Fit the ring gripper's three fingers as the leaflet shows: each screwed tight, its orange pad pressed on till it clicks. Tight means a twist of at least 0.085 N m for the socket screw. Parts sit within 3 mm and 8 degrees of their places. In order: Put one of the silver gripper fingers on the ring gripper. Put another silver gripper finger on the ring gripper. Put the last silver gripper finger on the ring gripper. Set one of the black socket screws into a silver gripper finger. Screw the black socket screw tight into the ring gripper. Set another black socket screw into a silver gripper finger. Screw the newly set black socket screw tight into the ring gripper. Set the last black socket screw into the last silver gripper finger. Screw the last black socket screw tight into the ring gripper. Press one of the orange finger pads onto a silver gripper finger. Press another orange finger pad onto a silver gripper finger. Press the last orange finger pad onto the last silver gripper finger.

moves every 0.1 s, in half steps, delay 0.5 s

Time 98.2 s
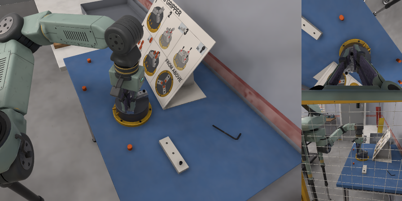C549 R487625353501600500412501548008e405586385

R506500502500376500500e504494498
R506500502500380500500e508510506
R506500505500380500500e503502502
R505500506500378500500e502500501
R502500507500380500500e500504503
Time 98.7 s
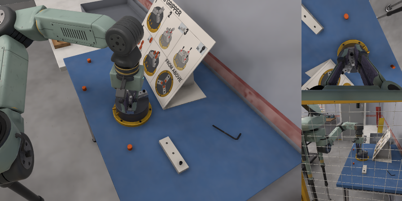C549 R488625353500600500400500504015e403578381

R501500506500386500500e497496498
R500500503500422500500e495494496
R499500502500468500492e500506503
R500500500500534500500
R501500496500590500500
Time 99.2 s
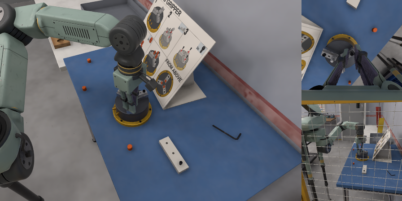C549 R489625354500600500453500412015e404577381

R499500492500616500500e517542518
R498500493500624500500e510526510
R495500494500624500497e499506502
R495500494500622500500e498506503
R494500495500622500500e498508503
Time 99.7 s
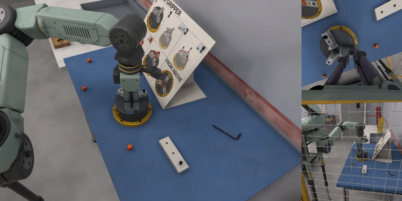C549 R489625354500600500497500400009e404579382

R492500497499620502500e493500500
R493500500499620502500e492496497
R493500500499614502500e493502500
R494500501500578500500
R498500499500532500507
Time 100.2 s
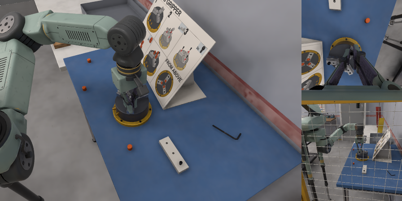C549 R488625353500600501410500457008e406585385

R500500497499466502500
R504500498499410502500e485448481
R506500499500382500500
R507500500500378500500e491460483
R506500502498378499500e500486493
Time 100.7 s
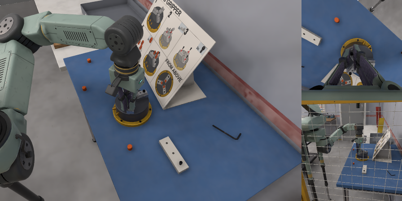C549 R487625353500600500414500551008e405587385

R508500503498380499500e504502501
R505500504500378500500e503502502
R504500505500376500500e506508505
R502500507500378500500e503504502
R502500507500384500500e500500500
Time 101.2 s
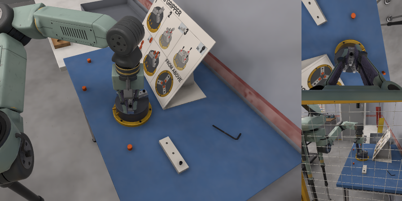C549 R488625353500600500402500481015e403577381

R502500504500420500500
R500500503500458500500
hold
R500500500500496500500
hold
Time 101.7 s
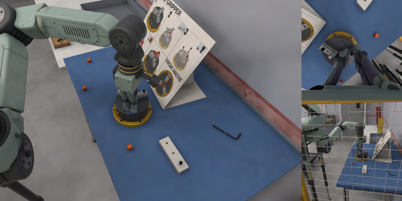C549 R489625354500600500473500404015e404578381

hold
R500500500502500501485
hold
hold
hold
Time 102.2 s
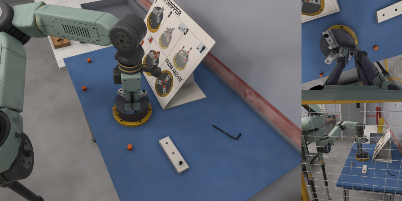C549 R489625355500600500512500401015e403576380

hold
hold
hold
hold
R500500497498526499500
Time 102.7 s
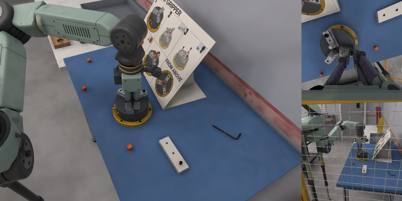C549 R489625355500600500513500401009e404575380

R500500497498552499500
R498500496500562500500
R498500496500560500500
R498500496500560500500
R498500496500562500500
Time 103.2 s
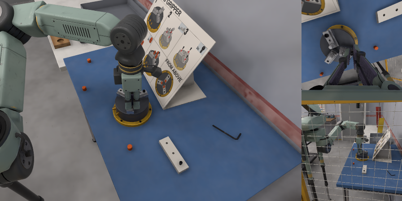C549 R489625355500600500513500401008e404575380

R498500496500562500500e506514505
R498500496499560502500e497500500
R497500498499562502500
R497500498500560500500e499504502
R500500500500486500500e497494498
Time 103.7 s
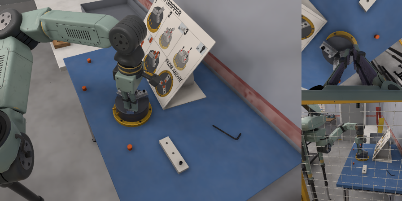C549 R489625354500600500462500408008e406583384

hold
hold
hold
hold
R498500499500520500500
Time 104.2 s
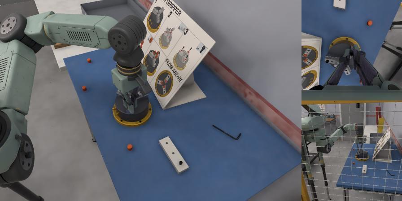C549 R489625353500600500419500442008e407586385

R498500499500538500500e500500500
R498500499500546500500e495490496
R498500499500548500500
R498500499500548500500
R498500499499546502500e502504501
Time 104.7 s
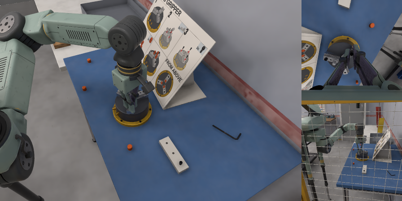C549 R489625353500600500428500431008e406585384

R498500499500530500500
hold
hold
R500500500500502500510
R500500500500502500507
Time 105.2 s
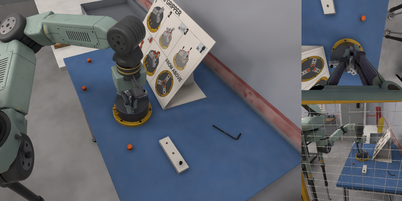C549 R488625353500600500405500470008e407586385

hold
hold
R500498500
R500484500
R502468497500498500500
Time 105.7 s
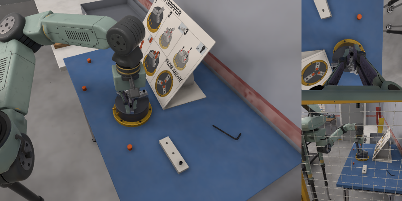C549 R488625353500600500403500475014e406586385

R513456487500494500500
R526458472499484502512
R547476453499460502500e549440479
R566498434500436500500e573448480
R572516426501424498500e591480489
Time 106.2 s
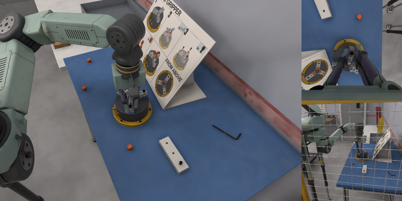C549 R488622353500600500403500474016e407584384

R573526425501418498500e602504495
R574530423500416500500e607514492
R575532422498416499500e611522487
R574536423500416497500e604520479
R568538431500422497500e595520475
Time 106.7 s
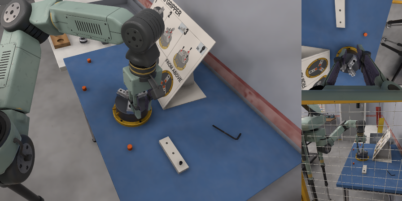C549 R501618339500600500422500437028e423573380

R555540441498442499500e575516474
R540542458498466499500
R521532479501486498500
R508520493
R500510500498500499500
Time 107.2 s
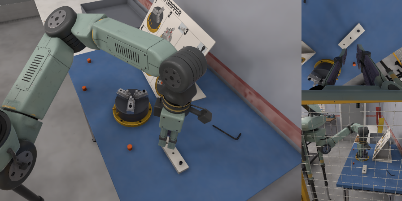C549 R518625321499600500480500402028e446576377

R499504502498500499500
hold
hold
hold
R500514500500500500491
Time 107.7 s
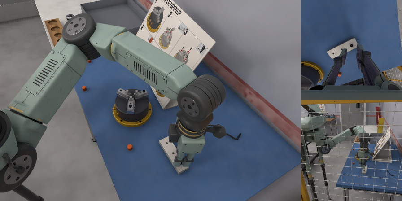C549 R526633313500600501502501400028e458579372

R502528501
R502538501
R500538500
R500528500
R500514500
hold
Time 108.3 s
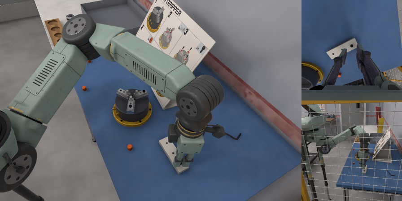C549 R526634314500600500502500400027e458579373

R500500500
R500500500500500500488
hold
hold
hold
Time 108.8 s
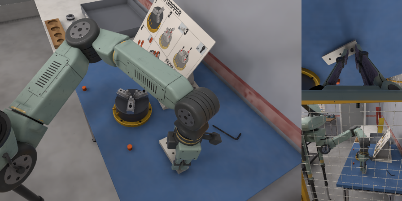C549 R526642314500600500502500400019e459583374

hold
hold
R500500500500500500497
hold
hold
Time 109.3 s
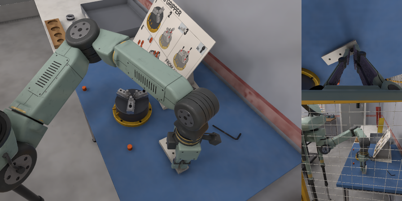C549 R526642314500600500502500400009e459583374

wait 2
R500482500
R498464503
R487440517
R470424535
R449430559
R433446577
R423464590
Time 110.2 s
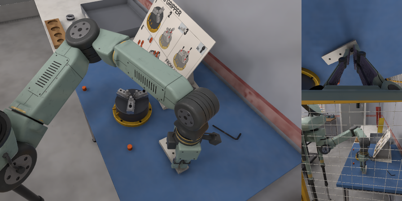C549 R526641314500600500502500400009e458582374

R420474595e393520534
R420478595
R420478595
R418478596
R420480595e389498493
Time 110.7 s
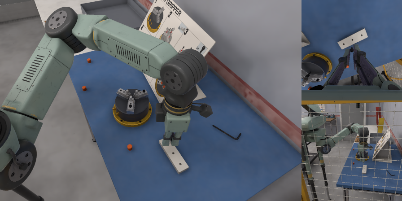C549 R516624325501600500502500400009e443577378

R420484595e390496486
R419490592e397494479
R437508572e419494478
R457524553e444504485
R478526529
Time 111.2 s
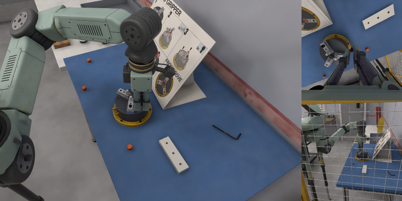C549 R495617350501600500502500400009e415582384

R493518510
R500510500
hold
hold
hold
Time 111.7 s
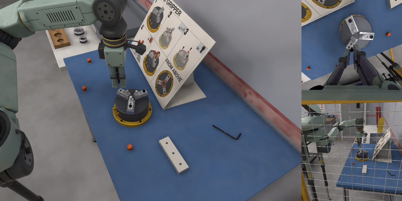C549 R477617371500600500502500400009e391582380

hold
R500502500
R500506500
R500510500
R500512500
R499512502
R499512502
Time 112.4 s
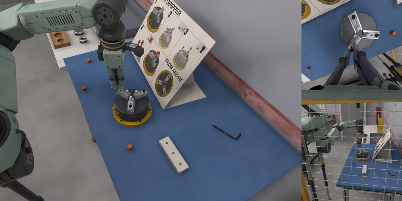C549 R476620372500600500502500400009e390583380

R500512500
R500512500
R500510500
R500506500
hold
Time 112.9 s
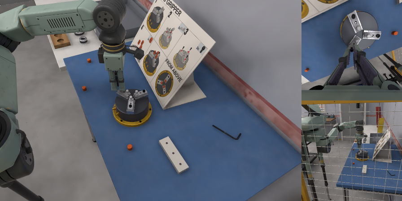C549 R476622372500600500502500400009e390584380

R500502500
hold
hold
R500502503500550500500e498498499
R501502506500600500500e500500500
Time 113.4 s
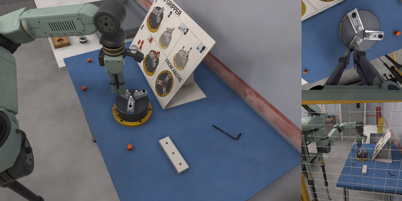C549 R476625372500600500502500400009e389586381

R502500507500622500500e502502501
R504500505500620500500e504500501
R506500505500622500500e506500502
R508500503500622500500e507494500
R506500502500622500500e504496501
R507500500500620500500e508502503
R508500499500624500500e509498502
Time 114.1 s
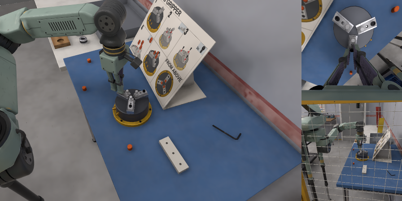C549 R477625373500600500448500415009e389586381

R507500498500616500500e508504503
R504500498500578500500
R501500498500534500506
R499500502500466500500
R496500502500410500500
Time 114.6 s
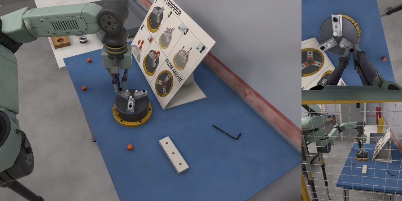C549 R478625374500600500400500509009e391586381

R493500502500382500500e479444471
R493498500500380500500e481460478
R493498500500378500500e487476485
R494500498500378500500e491496495
R492500497500380500500e491502498
